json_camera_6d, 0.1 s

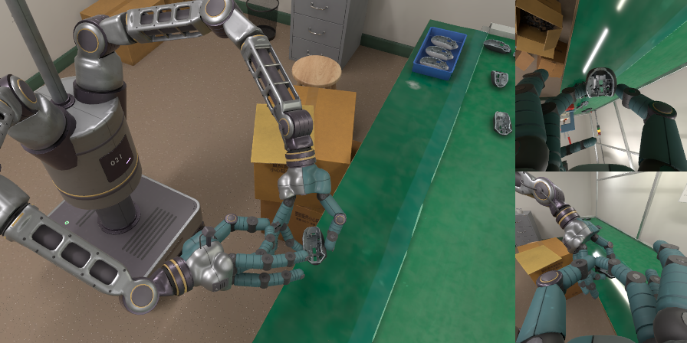R 25 157 1110, 82 -33 47, 57 59 -58, 0, tips 0 -26 230, 37 124 232, 0 -2 230, -37 124 232. L 161 209 1254, 16 98 14, 97 -13 -19, 58, tips 0 46 231, 37 -125 232, 0 -40 233, -37 -124 232. Camera 1254, -2 -65 -76
{"right": {"position": [0.025, 0.157, 1.110], "rotation": [0.080, -0.740, -0.668, 0.566, 0.586, -0.580], "gripper": 0.000, "thumb": [0.000, -0.026, 0.230], "index": [0.037, 0.124, 0.232], "middle": [0.000, -0.002, 0.230], "ring": [-0.037, 0.124, 0.232]}, "left": {"position": [0.161, 0.209, 1.254], "rotation": [0.168, -0.163, 0.972, 0.973, -0.130, -0.190], "gripper": 0.058, "thumb": [0.000, 0.046, 0.231], "index": [0.037, -0.125, 0.232], "middle": [0.000, -0.040, 0.233], "ring": [-0.037, -0.124, 0.232]}}

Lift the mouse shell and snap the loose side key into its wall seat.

{"right": {"position": [0.030, 0.132, 1.117], "rotation": [-0.017, -0.806, -0.592, 0.630, 0.451, -0.633], "gripper": 0.000, "thumb": [0.000, -0.010, 0.224], "index": [0.037, 0.125, 0.232], "middle": [0.000, -0.026, 0.217], "ring": [-0.037, 0.125, 0.232]}, "left": {"position": [0.145, 0.194, 1.249], "rotation": [0.312, -0.123, 0.942, 0.947, -0.039, -0.319], "gripper": 0.044, "thumb": [0.000, 0.025, 0.225], "index": [0.037, -0.125, 0.232], "middle": [0.000, -0.008, 0.223], "ring": [-0.037, -0.124, 0.232]}}
